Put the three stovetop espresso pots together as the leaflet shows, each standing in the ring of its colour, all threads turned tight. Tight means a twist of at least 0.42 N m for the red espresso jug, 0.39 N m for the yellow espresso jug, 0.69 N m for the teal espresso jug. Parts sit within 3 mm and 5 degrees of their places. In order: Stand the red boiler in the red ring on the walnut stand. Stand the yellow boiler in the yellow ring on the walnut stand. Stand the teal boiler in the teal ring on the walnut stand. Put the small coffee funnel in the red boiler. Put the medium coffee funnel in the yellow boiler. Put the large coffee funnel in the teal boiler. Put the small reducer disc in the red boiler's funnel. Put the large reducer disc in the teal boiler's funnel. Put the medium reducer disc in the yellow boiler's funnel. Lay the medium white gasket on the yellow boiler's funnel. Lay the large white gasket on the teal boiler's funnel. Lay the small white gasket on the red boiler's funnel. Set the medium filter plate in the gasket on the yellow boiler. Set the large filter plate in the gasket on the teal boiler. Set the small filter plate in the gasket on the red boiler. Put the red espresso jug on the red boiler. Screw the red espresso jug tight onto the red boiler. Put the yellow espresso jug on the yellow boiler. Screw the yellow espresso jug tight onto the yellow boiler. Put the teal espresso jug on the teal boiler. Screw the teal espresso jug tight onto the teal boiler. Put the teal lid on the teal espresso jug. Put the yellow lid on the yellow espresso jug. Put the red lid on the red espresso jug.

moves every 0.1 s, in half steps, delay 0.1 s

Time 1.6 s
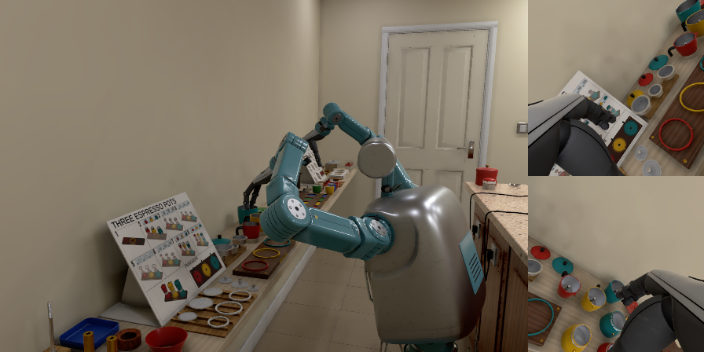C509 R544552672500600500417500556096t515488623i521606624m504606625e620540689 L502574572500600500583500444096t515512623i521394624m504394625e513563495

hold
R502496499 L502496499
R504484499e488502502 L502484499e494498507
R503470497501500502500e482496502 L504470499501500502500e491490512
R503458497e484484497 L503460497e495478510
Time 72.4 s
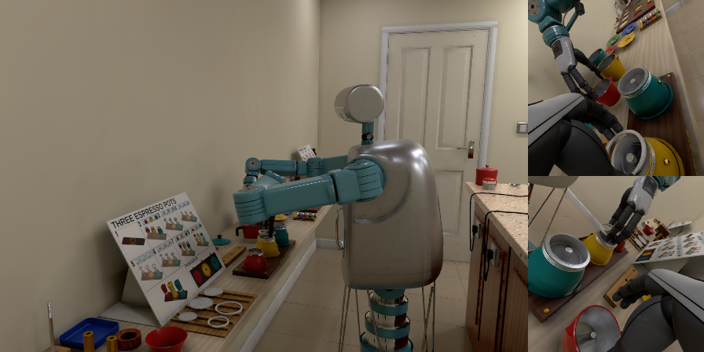C509 R489611682500600500482500402087t515495625i524598626m506597626e560562705 L505609628499600501529501404057t515491624i523419626m507419626e493563533

L500502500i501500500m500501500
L496506501
L494512502i500499500m500499500
L496514501i500501500m500501500e499502498
L498514501e499502498
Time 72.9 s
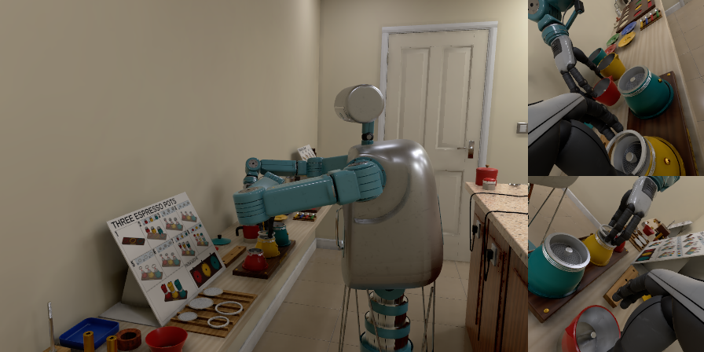C509 R489611682500600500482500402087t515495625i524598626m506597626e560562705 L504610628499600501529501404057t515491624i524418626m507419626e493564533

L497510499t500501500i500499500m500499500e501502497
Lt500503500i500495500m500495500
L500502500t500504500i500492500m500492500
Lt500504500
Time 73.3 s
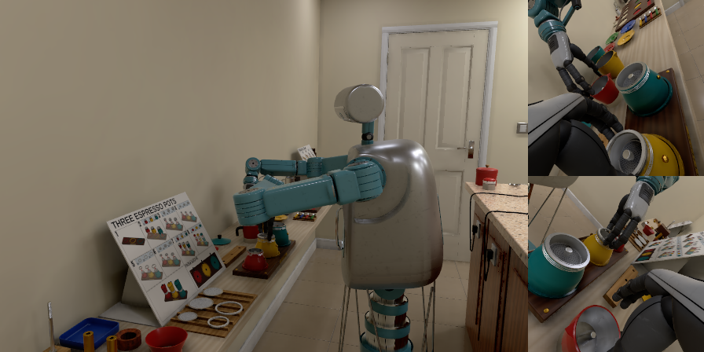C509 R489610682500600500482500402087t515495625i524598626m506597626e560562705 L504612628499600501529501404060t515492624i524417626m507417626e493564533

hold
hold
hold
hold
L502480499t500505500i500495500m500495500
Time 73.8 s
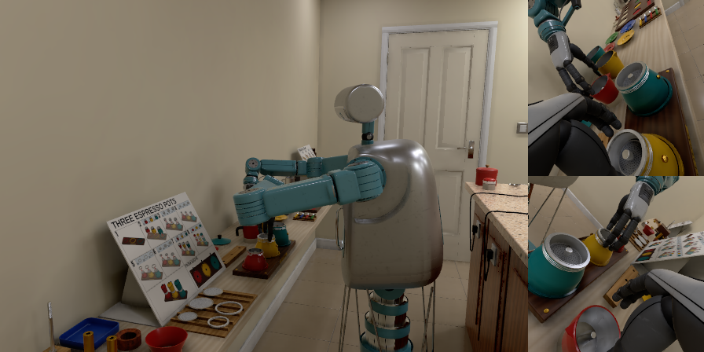C509 R489611682500600500482500402087t515495625i524598626m506597626e560562705 L504612628499600501529501404070t515496625i524411626m507411626e493564533

L498462490
L488468451
L477486408500502500500
L473502384500506500500
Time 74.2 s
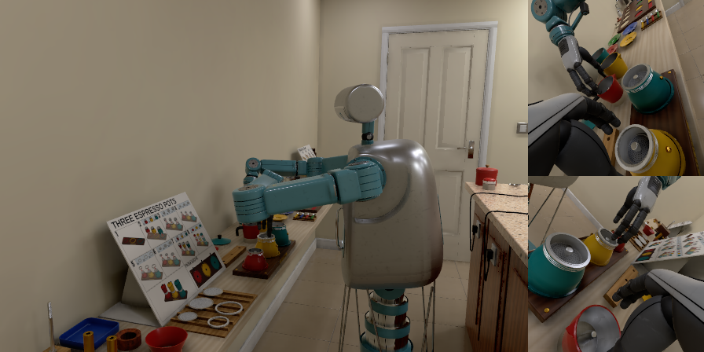C509 R489611682500600500482500402087t515495625i524598626m506597626e560562705 L502607621499600501528502404079t515500625i524406626m507406626e493561528

L472512376499506498500e531488369
L472518376499504498500e544486371
L470518377499504498500e557486377
L472518376499506498500e567484386
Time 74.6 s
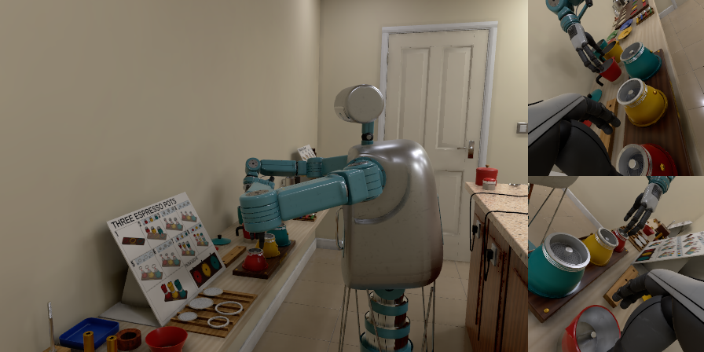C509 R489611682500600500482500402087t515495625i524598626m506597626e560562705 L496609594499600502525502403079t515501624i524406626m507406626e499559501

L472518376500506500500e573478397
L470518377498504501500
L470518377498504501500
L471518374499506498500
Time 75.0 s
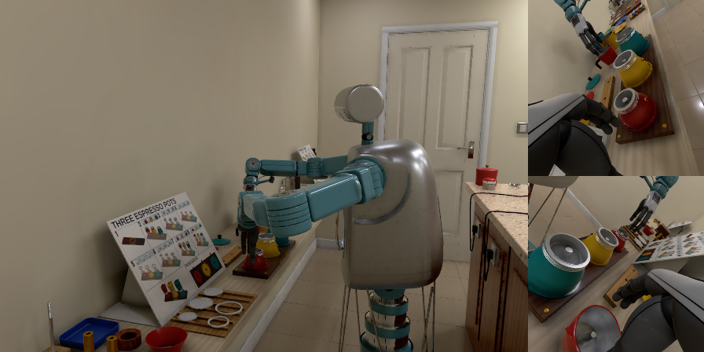C509 R489611682500600500482500402087t515495625i524598626m506597626e560562705 L489613568499600502521502402079t515501624i524406626m507406626e514555478

L471518374499506498500
L470518377498506501500
L471518379498506501500
L472522382
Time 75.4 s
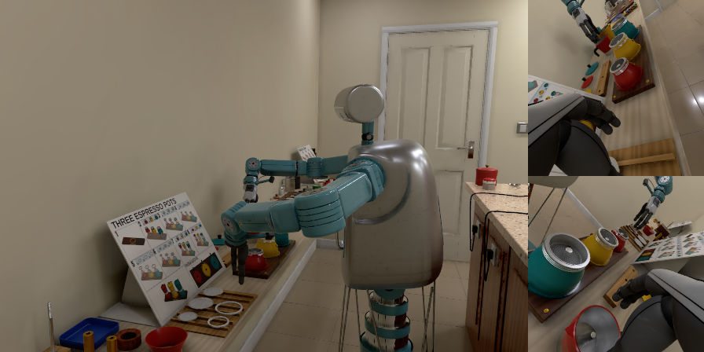C509 R489611682500600500482500402087t515495625i524598626m506597626e560562705 L483617541500600502517502402079t515501624i524406626m507406626e530552466

L474528394500504500500
L483536430
L493538469498504501500
L499526492
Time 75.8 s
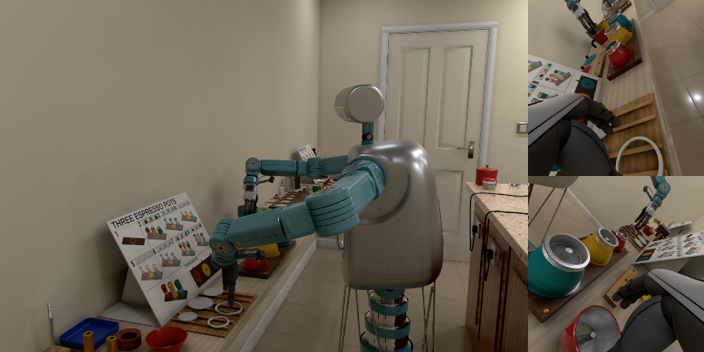C509 R489611682500600500482500402087t515495625i524598626m506597626e560562705 L478623522500600503515503401079t515501624i524406626m507406626e536550463

hold
L500500500
hold
L498502501
L498510501
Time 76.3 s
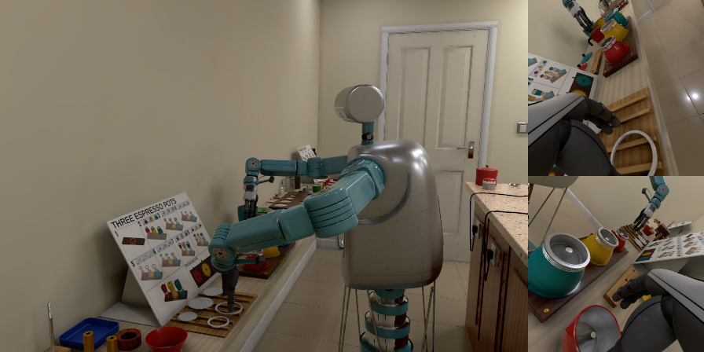C509 R489611682500600500482500402087t515495625i524598626m506597626e560562705 L478625521500600502514502401079t515501624i524406626m507406626e535551463

L499520503
L499524503
L500522500498498501500t500498500i500502500m500502500
L500514500t500496500i500504500m500504500
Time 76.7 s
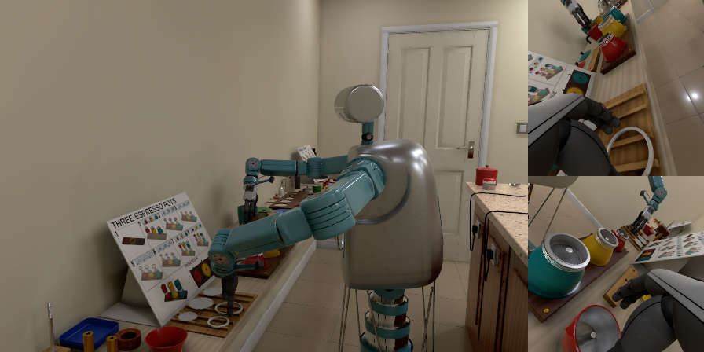C509 R489611682500600500482500402087t515495625i524598626m506597626e560562705 L477629522500600502514502401079t515501624i524406626m507406626e534552464

L500508500500500500500t500496500m500504500
Lt500496500i500504500m500504500
Lt500499500i500499500m500500499
Li500499500
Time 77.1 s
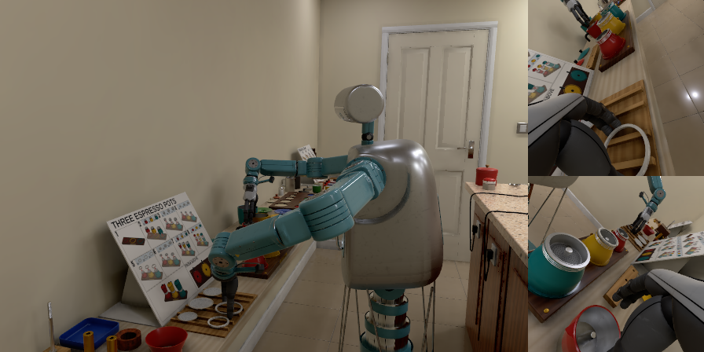C509 R489611682500600500482500402087t515495625i524598626m506597626e560562705 L477631522500600501515501401071t515497624i524410626m507410626e533553464

Lt500499500i499500500m500501500
Lm500501500
Lt500498500i500501500m500502500
L500496500t500499500i500499500m500501500
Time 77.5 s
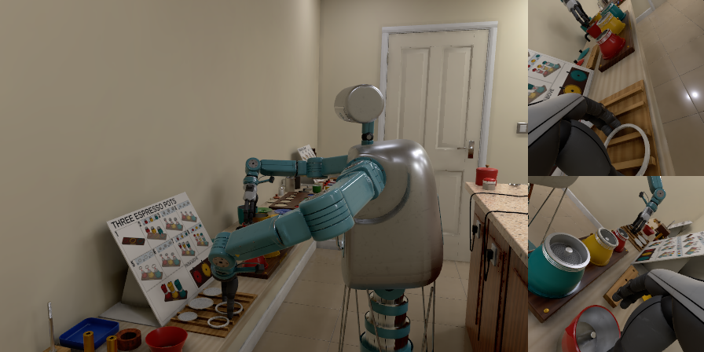C509 R489611682500600500482500402087t515495625i524598626m506597626e560562705 L477631522500600501515501401071t515496624i523410626m507410625e533553464

L500480500
L501458504t500499500i500500499
L506432521
L510416545
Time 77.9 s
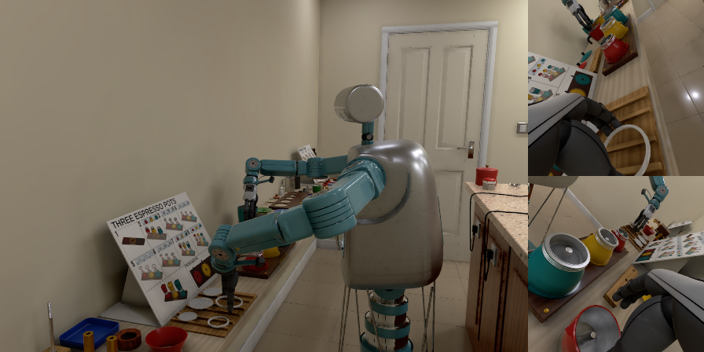C509 R489611682500600500482500402087t515495625i524598626m506597626e560562705 L478624522500600501515501401070t515495624i524410625m507411625e534551463

L520432578500498500500t500498500i500501500m500502500
L526456606500496500500
L529476619502496499500i500501501
L531488621501496497500t500498500e440512535
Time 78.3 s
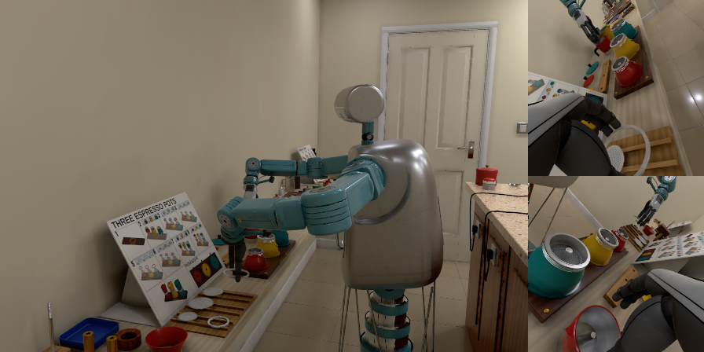C509 R489611682500600500482500402087t515495625i524598626m506597626e560562705 L482612541499600501516501401068t515494624i524411625m507412625e533550464

L532492622502496499500
L532490622500496500500m500501500
L532492622502494499500
L529492621
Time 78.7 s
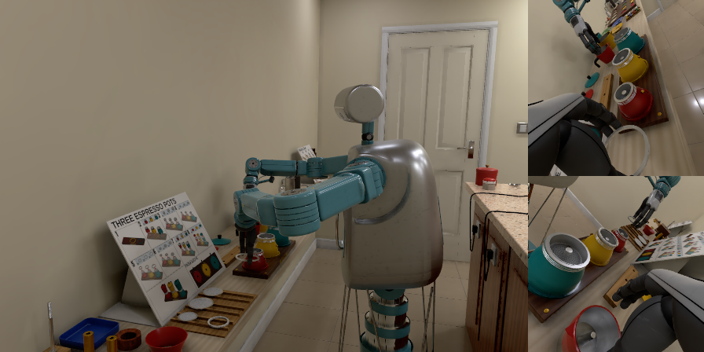C509 R489611682500600500482500402087t515495625i524598626m506597626e560562705 L490610567500600500519501402067t515494624i524411626m507412625e519554474

L531492621502496499500
L532490622500496500500e427514603
L532490622500496500500e435510613
L531492621500496500500e446512620
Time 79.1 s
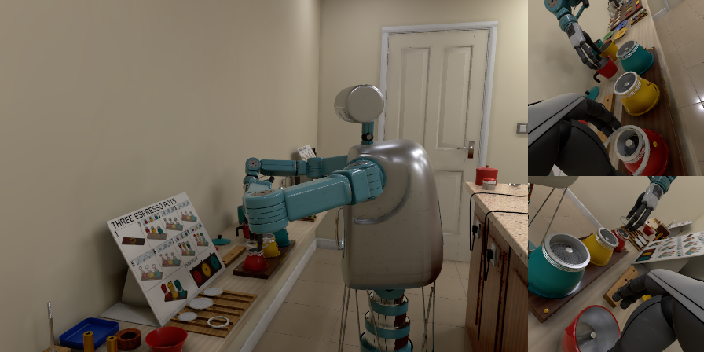C509 R489611682500600500482500402087t515495625i524598626m506597626e560562705 L496608594500600501522501402067t515493624i524411626m506412625e502558494

L531492621502494499500e459512626
L530492623e470510628
L532492622501496502500e484506630
L531492621501496502500e496504629
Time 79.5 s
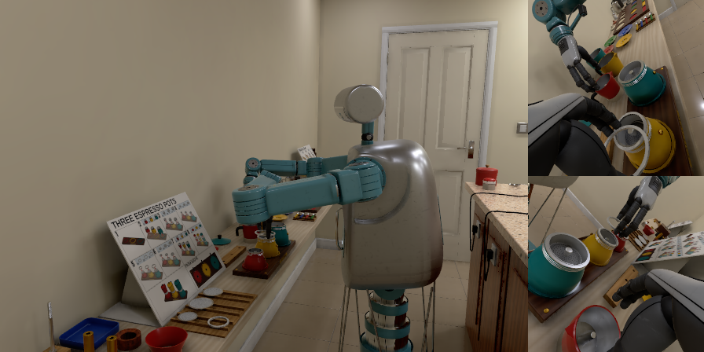C509 R489611682500600500482500402087t515495625i524598626m506597626e560562705 L503606620500600501525501403067t515493624i524411626m506412625e493560521

L531492621503496501500e507502625
L531494621502496499500e518498624
L528496618500496500500
L527498607
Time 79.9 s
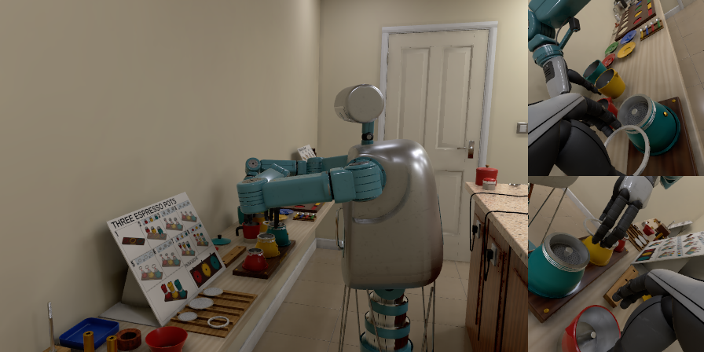C509 R489611682500600500482500402087t515495625i524598626m506597626e560562705 L511605646500600501528500404067t515493624i524411626m506412625e494560549

L521506580503498501500
L512514549503498501500
L504512522
hold
